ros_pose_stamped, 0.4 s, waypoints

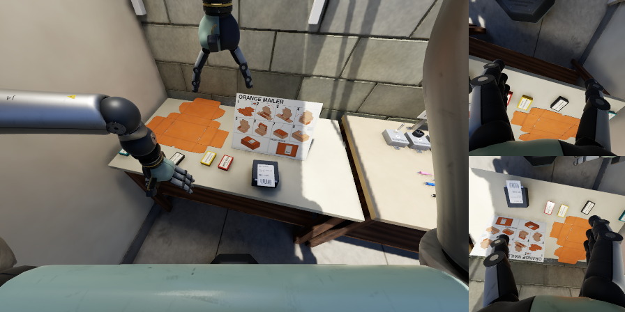R 557 29 1278, 0 0 -100, 0 100 0, 126, tips 0 -75 145, 23 74 147, 0 74 147, -23 74 147. L 392 229 984, 0 0 -100, -2 100 0, 126, tips 0 76 145, 23 -74 147, 0 -74 147, -23 -74 147. Base. Head 0 52. Camera 125 -6 1494, 62 0 -78, 0 -100 0
right_pose: {position: {x: 0.5575, y: 0.0286, z: 1.2784}, orientation: {x: 0.000, y: 1.000, z: 0.002, w: 0.000}}
right_gripper: {position: 0.1261}
right_thumb: {thumb_x: 0.0000, thumb_y: -0.0753, thumb_z: 0.1451}
right_index: {index_x: 0.0230, index_y: 0.0736, index_z: 0.1467}
right_middle: {middle_x: 0.0000, middle_y: 0.0736, middle_z: 0.1467}
right_ring: {ring_x: -0.0230, ring_y: 0.0736, ring_z: 0.1467}
left_pose: {position: {x: 0.3925, y: 0.2287, z: 0.9839}, orientation: {x: 0.008, y: -1.000, z: 0.002, w: 0.002}}
left_gripper: {position: 0.1261}
left_thumb: {thumb_x: 0.0000, thumb_y: 0.0757, thumb_z: 0.1449}
left_index: {index_x: 0.0230, index_y: -0.0741, index_z: 0.1465}
left_middle: {middle_x: 0.0000, middle_y: -0.0741, middle_z: 0.1465}
left_ring: {ring_x: -0.0230, ring_y: -0.0741, ring_z: 0.1465}
base: {forward: 0.0000, left: 0.0000, turn_left: 0.000}
head: {pan: 0.000, tilt: 0.902}

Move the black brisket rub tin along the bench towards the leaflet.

right_pose: {position: {x: 0.5608, y: 0.0359, z: 1.2772}, orientation: {x: 0.000, y: 1.000, z: -0.001, w: -0.002}}
left_pose: {position: {x: 0.3949, y: 0.2340, z: 0.9815}, orientation: {x: 0.008, y: -1.000, z: 0.004, w: 0.003}}
base: {forward: 0.0770, left: 0.0721, turn_left: 0.175}
